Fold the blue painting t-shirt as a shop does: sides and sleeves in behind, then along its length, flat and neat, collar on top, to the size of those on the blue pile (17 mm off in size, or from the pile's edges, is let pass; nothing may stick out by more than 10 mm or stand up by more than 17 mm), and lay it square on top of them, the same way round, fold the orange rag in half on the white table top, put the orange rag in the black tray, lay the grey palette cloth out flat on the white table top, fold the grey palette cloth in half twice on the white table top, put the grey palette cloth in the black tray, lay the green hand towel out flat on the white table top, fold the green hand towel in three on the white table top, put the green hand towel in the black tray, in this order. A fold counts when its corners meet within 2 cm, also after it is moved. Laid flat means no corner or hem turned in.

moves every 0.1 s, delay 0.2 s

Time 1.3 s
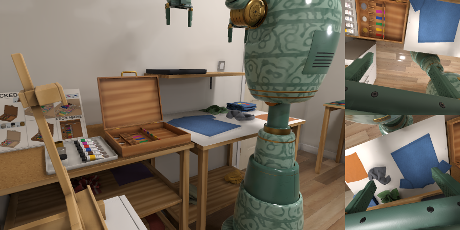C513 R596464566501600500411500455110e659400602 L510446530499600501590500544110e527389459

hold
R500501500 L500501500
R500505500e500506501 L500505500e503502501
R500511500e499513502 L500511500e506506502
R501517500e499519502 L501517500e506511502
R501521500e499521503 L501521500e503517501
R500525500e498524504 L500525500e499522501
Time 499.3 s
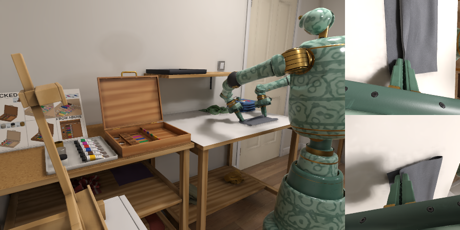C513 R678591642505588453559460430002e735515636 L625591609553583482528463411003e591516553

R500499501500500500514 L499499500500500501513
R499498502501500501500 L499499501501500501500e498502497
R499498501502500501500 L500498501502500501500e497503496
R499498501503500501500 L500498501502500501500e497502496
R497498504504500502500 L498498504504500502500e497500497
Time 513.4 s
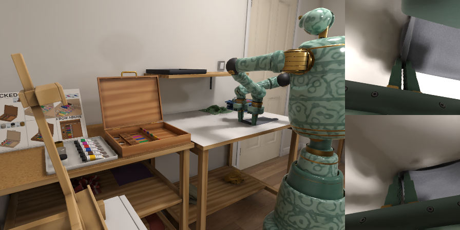C513 R623593611503600494585500553007e691520612 L638593590497600506585500553006e590496557

R502502500500500499497
hold
hold
R501501498 L501499499
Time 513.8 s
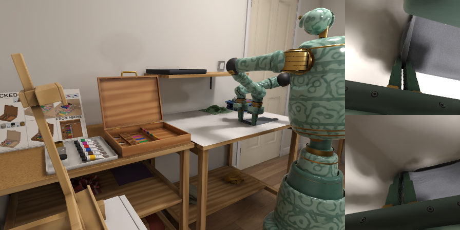C513 R623593612504600494585500553006e691520612 L638593590497600506585500553006e590496557

R502498498 L501495500
R502494499 L502491500
R502491500 L502489501
R502489501e503491507 L502490501e503489503
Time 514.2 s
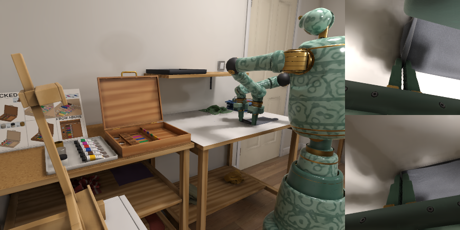C513 R623592612504600494585500553003e691519613 L638592591497600506585500553006e590496557

R502489501500500500497 L502490501e503490503
R502490501 L502490501
R501494500
hold
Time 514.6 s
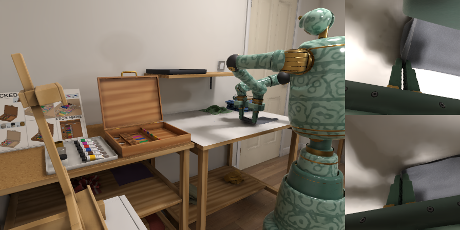C513 R624588612504600494585500553003e692516616 L639588591496600506585500553006e590492558

hold
hold
L501499499
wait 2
L500500500
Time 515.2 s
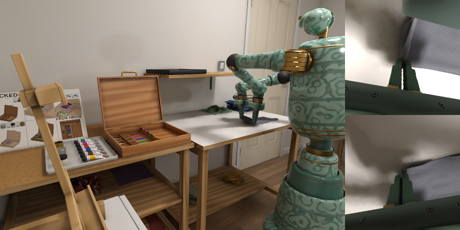C513 R624587612504600494585500553003e693516616 L639587591497600506585500553006e590491558

hold
R501496500499500502500 L501497500499500501500
R503491501498500504500 L502491501498500504500
R504487502497500505500 L504487502497500505500
R504486502497500505500 L504485502497500506500
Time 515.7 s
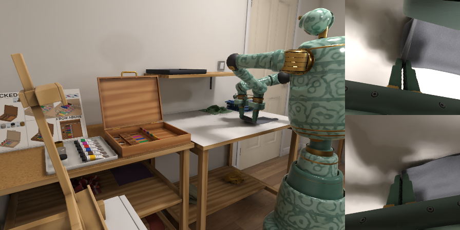C513 R624586612502600493585502553003e694516617 L639586591495600505585501553006e590490558

R503486502497500505500 L503485502497500506500
R503485501496500505500 L503485502497500505500
R503488501497500504500 L503489501497500504500
hold
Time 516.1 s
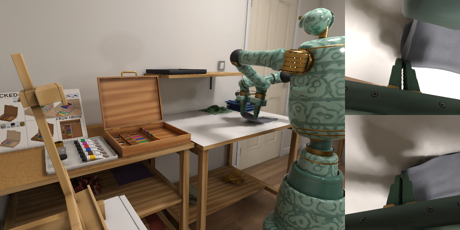C513 R626580613495599489585511552003e700514623 L641580592487599500584511552005e596484562

hold
hold
R500499499
L501499500
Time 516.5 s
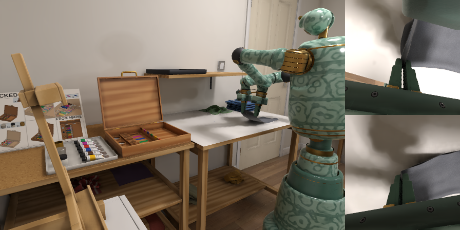C513 R626578614492599487584514552003e703514625 L641578592484599498584514552005e599482564

hold
B500499500
B500492500
B500480500
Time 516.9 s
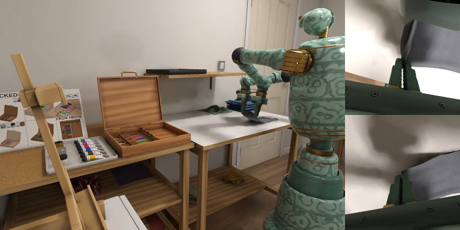C513 R626578614492599487584513552003e702513625 L641578592484599498584514552005e599482564

B500468500
B500458500
B500451500
B500446500
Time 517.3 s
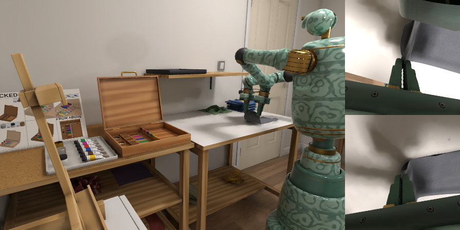C513 R635578619492599487584513552003e709513629 L649578598485599498584514552005e605482568

B500444500
B500446499
B500450499
B500457500
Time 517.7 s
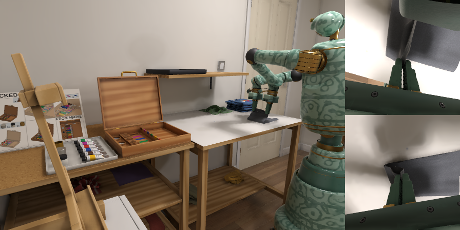C513 R655578631492599487584514552003e728513641 L669578610484599498584514552005e624482580

B500466500
B500478500
hold
hold
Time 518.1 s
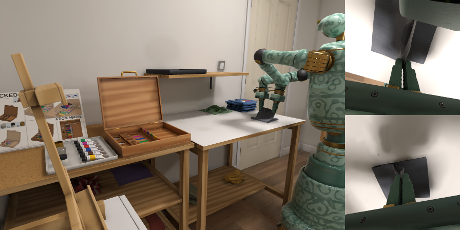C513 R669578640492599487584514552003e744513651 L684578619484599498584514552005e640482590

hold
hold
hold
hold
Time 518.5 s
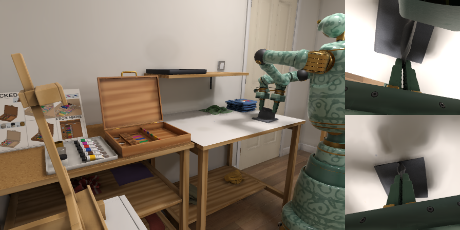C513 R670578640492599487584513552003e746513652 L684578619485599498584514552005e642482591

hold
R494495496498500503500 L494495495499500503500
R488490492497500506500 L488490492497500505500
R485487490496500507500 L485487490496500507500
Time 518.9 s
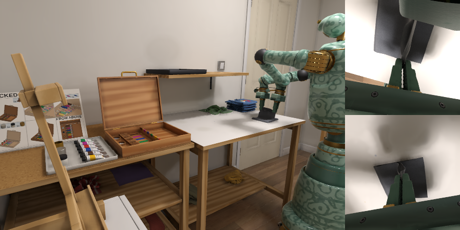C513 R670578640492599487584514552003e746513652 L684578619484599498584515552005e642482591

R485487490496500507500 L484488490495500507500
R485488491496500507500 L485488491496499507500
R485488491496500507500 L485487491496499507500
R485488490496500506500 L485488490496500506500
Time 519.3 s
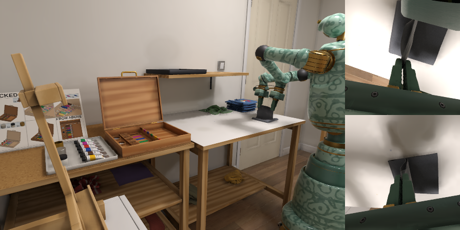C513 R663573636482597481582525551003e745513652 L678573615475596493582525551005e643476590

R485488489497500505500 L485488489497500504500
R484488489498500505500 L484488489497500504500
R483488489498500504500 L484488489497500504500
R484489490497500504500 L484489490498500504500
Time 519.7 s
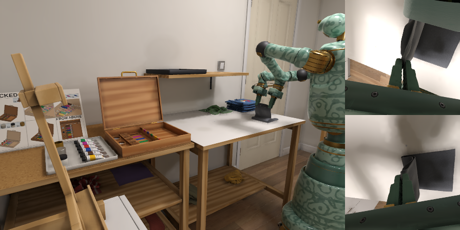C513 R657568632475594476580534549003e744514650 L671568611468594488580534550005e642471588

R486490491498500504500 L486490491498500504500
R495498496499500503500 L494498496498500503500
R504506502 L504507502
R509511506 L509511505
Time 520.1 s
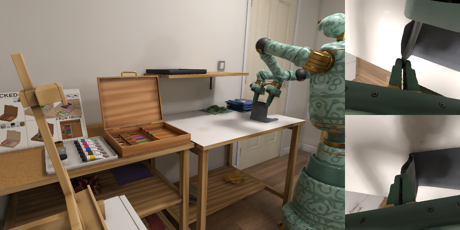C513 R650564628470591473578540548003e740513648 L665563607462591485578540549005e641466585

R509512505 L509511505
R509512505 L509512505
R509512504 L509512505
R510512505499500501500 L510512506500500501500
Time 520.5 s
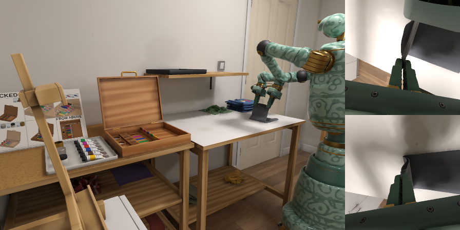C513 R654568631469591473578541548003e743516649 L668568609462591484577541548005e644469589

R511511506 L511512506
R511512507499500502500 L511511506499500502500
R511512506499500502500 L511512506499500502500
R511512506499500502500 L511512506499500502500
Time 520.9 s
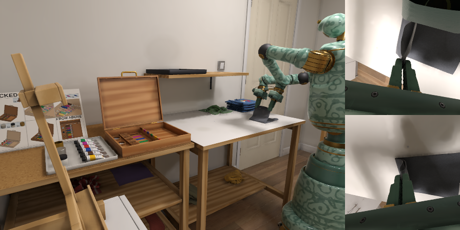C513 R658574633468591472577542548003e747519650 L672574612461590483577542548005e648474593

R511512506499500502500 L511512506499500502500e512515508
R511512506498500502500 L511511506e507520506
R510511506499500502500 L511511506500500502500e506521505
R506507504 L507507504e504514503
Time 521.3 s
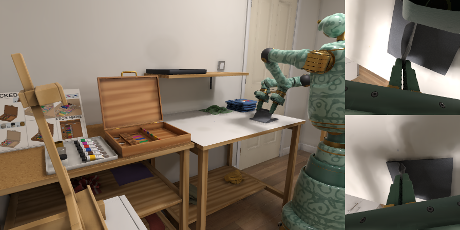C513 R662579636465589470576545547003e753524652 L677579615458589481575546547005e655480597

hold
hold
hold
hold
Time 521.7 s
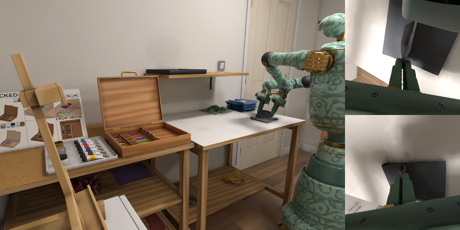C513 R665581637464588470575547547003e757526652 L679581616456588482575547547005e656485599

hold
R503503501499499501500 L503503501499500501500
R506506503499499502500 L506506503e505514503
R508508504498500502500 L508508504499500502500e506517503
R507508504498500502500 L508508504499501502500e508515503
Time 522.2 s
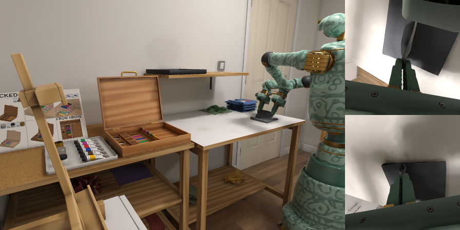C513 R665582637464588469575547547003e757526652 L680582616456588481574547547005e657486599

R507508504499500502500 L508508504499501502500e509514503
R507508503499500503500 L507508504499500502500e509515503
R507507503 L507508504499500502500e509515502
R507507504499500502500 L507507504499500502500e508515501
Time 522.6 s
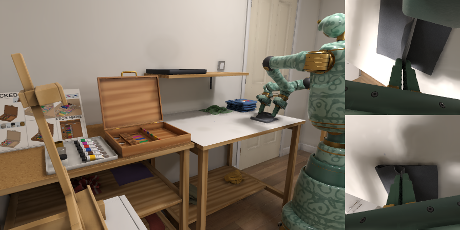C513 R668586639461586467573550546003e761529653 L683585618454586480573550546005e660493600

R506506503 L507505504e507513501
R505504503499500501500 L507504503500500501500e506511501
R505502503499500501500 L506503503500500501500e505510500
R506503503 L506503503499500501500e505511500
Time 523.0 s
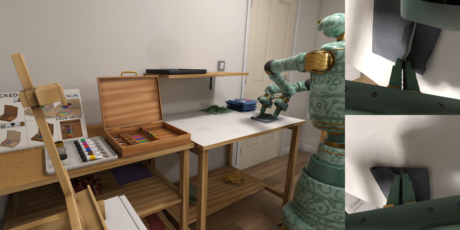C513 R671589641459585466572553545003e765532652 L686589620451585478572553545005e664499601

R506503503500500502500 L506502503e505511500
R505503502 L506503503500500501500e506511500
R505503503499500501500 L506503504500500501500e507510500
R505503503 L506503502e507510500
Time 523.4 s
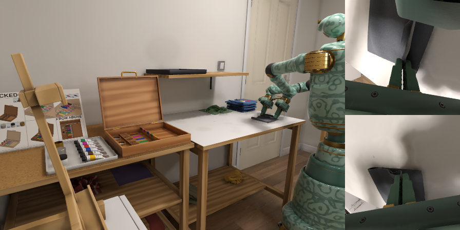C513 R673590642457584465571555544003e768533653 L688590621450584477571554544005e666504601

L503501501500500501500e504506500
hold
hold
R501500500
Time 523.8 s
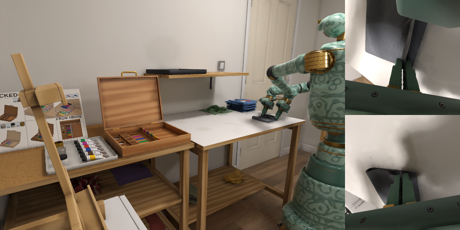C513 R675591644457583464570556544003e769534653 L690591623449583477570556544005e668507601

hold
R501500500 L501500500
R502500501 L501500501500500499500e497505498
R503500501501500499500 L502499501e495507497
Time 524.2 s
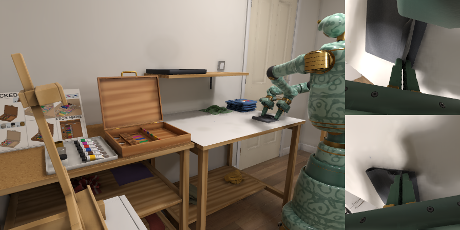C513 R675591644457583464570556544003e770534653 L690591623449583477570556544005e668507601

R503499501 L502499500501500499500e496506498
Le497503499
hold
R500500500
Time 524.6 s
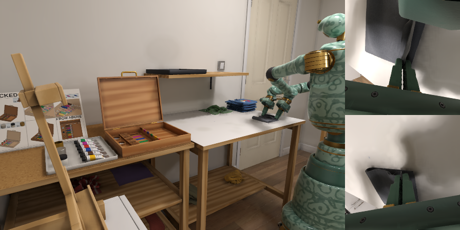C513 R676591644457583465571555544003e770533653 L691591623450584477571554545005e667509600

hold
R500500500500500499512 L500499500500500500510
hold
R500499500501500500500 L500498500
R501498499501500500500 L500498500500500499500
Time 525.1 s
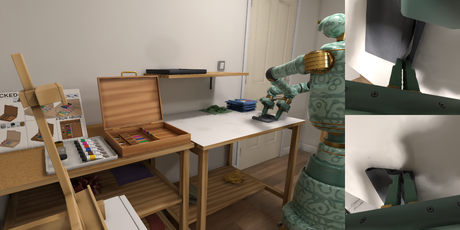C513 R676591644458584465571555544015e770533653 L691591623450584477571554545007e666510600

L501498500
R500498500500500499500
R500498501501500498500 L501498500501500499500
R502500501503500496500 L502499501503500496500
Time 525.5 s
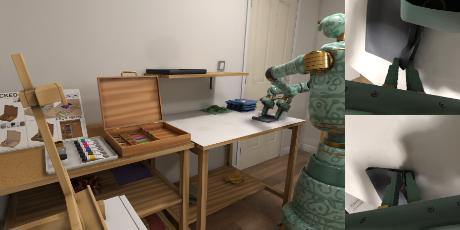C513 R676591644458584466571554545015e770533654 L691590623451584477571554545015e666509600

R503501501504500494500e493490503 L503501501504500493500
R504501501504500492500 L503502501505500492500
R504501502505500492500 L504502502505500492500
R504502502505500492500 L505502502505500492500
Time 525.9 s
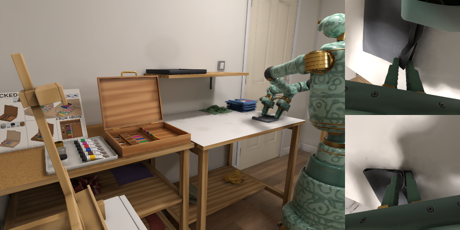C513 R677591645463587469574548546015e768531654 L692590624456587480574548546015e663509599

R504501502505500492500 L505501502505500492500
R505501502505500492500 L504501502505500492500
R506501503505500492500 L505501503505500492500
R506501504505500492500 L506501503505500492500
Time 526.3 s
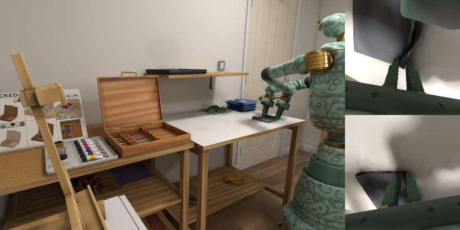C513 R678592646473593475579536549015e764527655 L694591625466593487579536550015e657510597

R506500503505500492500 L506501503505500492500
R506500502505500492500 L506501503505500492500
R506500503505500492500 L506500503505500492500
R507497504504500494500 L508497504504500494500
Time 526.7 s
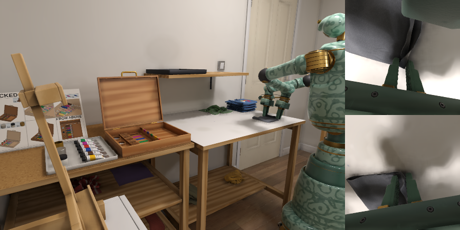C513 R681592647485597482583522552015e760524655 L696592626477597494583522552015e651512594

R508493505502500496500 L509493504502500496500
R509491506502500497500 L509491505502500497500
R508490504502500497500 L508491505502500497500
R504485502 L504487501
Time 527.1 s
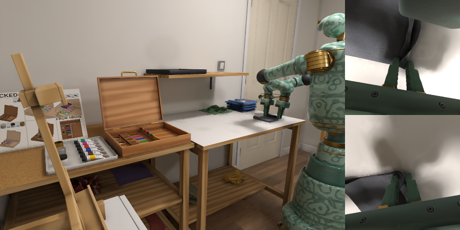C513 R684591649493599488584512553015e758521656 L699590628486599500584512553015e649513592

R500481501500500499500 L501482497
R498479500 L500480496
R497479500 L499481496
R499487500 L499488497
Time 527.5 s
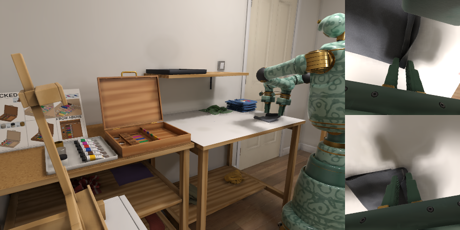C513 R686585651496599490584509553015e759518658 L701585629489599502584509553015e648510592

R500495500 L500495498
hold
hold
hold
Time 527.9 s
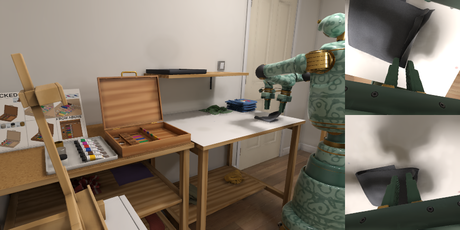C513 R685580651496599490585509553015e759514658 L701580628489599502584509553015e646506592

hold
R504501500501500499521 L500500500500500500495
R509502500
R511502500501500498500 L501500500500500500495
R511502500501500498500
R511502501501500498500
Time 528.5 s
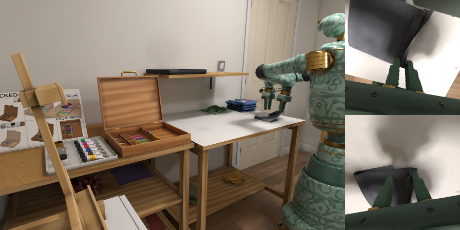C513 R687580651497600490585507553036e760514659 L700580628489599501584509553013e646506592

R510503501501500498500 L500499499500500500496
R506507500
R503510499501500499500
R501512499
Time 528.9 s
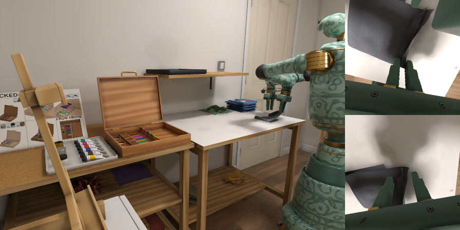C513 R691581651500600492585504553036e763514660 L701580628489599501584509553012e646506593

R500511500
R500511499500500499500
R500511499
R500512500
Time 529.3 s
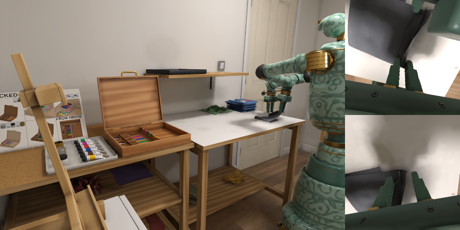C513 R692586651501600493585503553036e762517659 L701580628489599501584509553012e646506592

R500511500
R501507499
R501502499501500500500
R500499500
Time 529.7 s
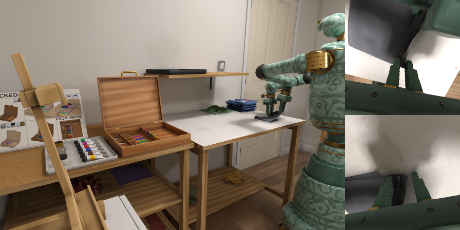C513 R692591651502600493585502553036e761520657 L701580628489599501584509553012e646506592

hold
R500499500500500500464 L500500500500500500490
hold
R500500499
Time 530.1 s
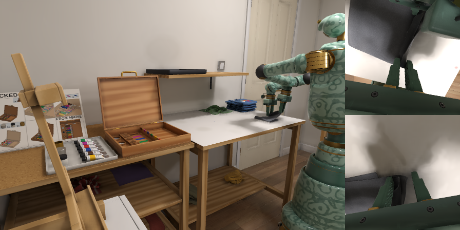C513 R692592651502600493585502553036e761520657 L701580628489599501584509553012e646506592

hold
hold
R500500499
hold
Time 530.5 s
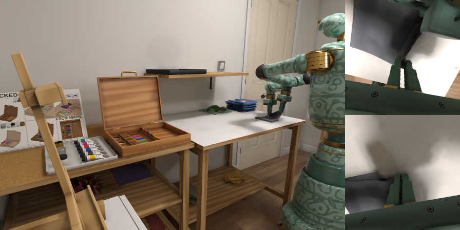C513 R692592651502600493585502553003e761520657 L701580628489599501584509553009e646506592

R499501499
hold
R499501499
hold
hold
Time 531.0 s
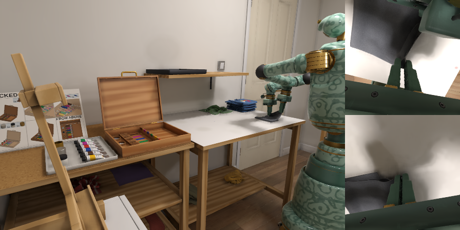C513 R691592651502600493585502553003e761520657 L701580628489599501584509553009e646506592

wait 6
R495493497499500501500 L498498498500500501500
R490484495498500503500 L496497498
R488479495497500504500 L496496497499500501500
R488479495497500505500 L496496497499500501500
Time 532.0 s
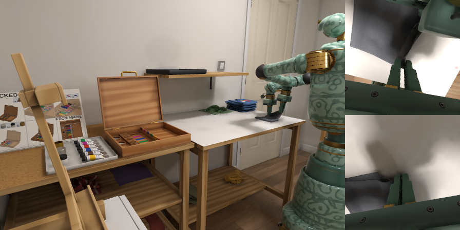C513 R690591651502600493585502553003e760520657 L700579628488599501584509553009e646505592

R489480495497500505500 L496496497499500502500
R488480495498500504500 L495496497499500502500e497499499
R485481493498500503500e492490501 L490492494498500502500
R481483490498500504500e489491498 L483488491498500503500
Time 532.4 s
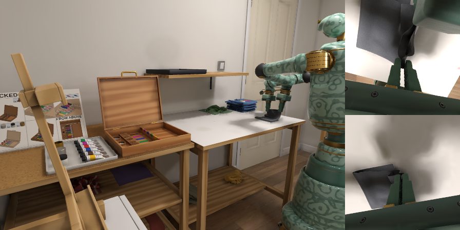C513 R685582649495599489584510553003e760517658 L698578627487599500584511553009e645504592

R480483489497500504500 L480486490498500504500
R481484489497500504500 L481486489498500504500
R481484490498500504500 L482486489497500504500
R480484489498500504500 L481486489497500504500
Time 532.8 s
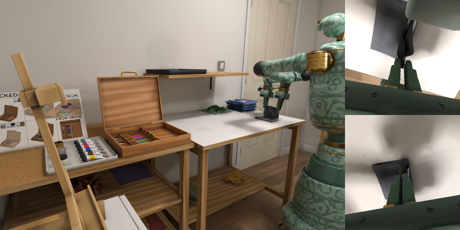C513 R678575645490598486584516552003e755513657 L692574623483598498584516552009e641500590

R480483489498501504500 L481486489498500503500
R481484489498500504500 L481486489498499503500
R483485490498500503500 L484487490497499504500
R486487491498500503500 L486488491497500504500
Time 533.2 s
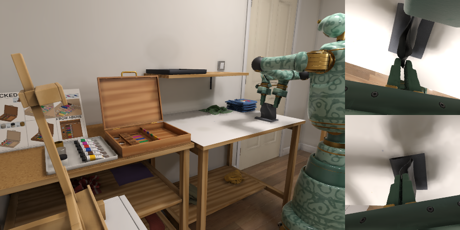C513 R670568640485597482583522551003e750511655 L684568619478597495583522551009e637493587

R487487491498500504500 L487488492498500503500
R487488492498500504500 L487488492498500503500e492491493
R487488492498500503500 L487488491498500503500
R487488491498500503500 L487488492498500503500
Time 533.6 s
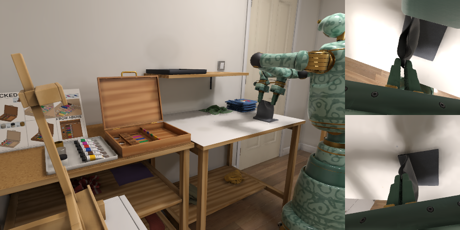C513 R663562636480596479582528551003e746509653 L678562615473596492582527551009e633487585

R487488492499500503500 L488488492498500503500
R487490492498500503500 L488489492498500504500
R487498491498500504500 L487498491498500504500
R487508491498500504500 L487508491497500504500
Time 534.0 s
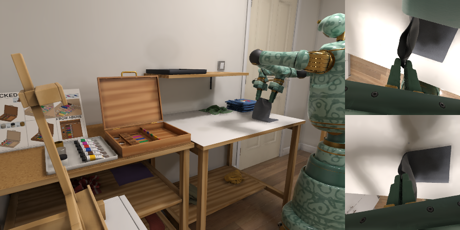C513 R657558633476594477580532550003e743508651 L672558612469594489580532550009e631483582

R488513492498500504500 L487513492497500504500
R489514493498500504500 L489514493498500504500
R496513497499500503500 L497513497
R505512503 L505511502
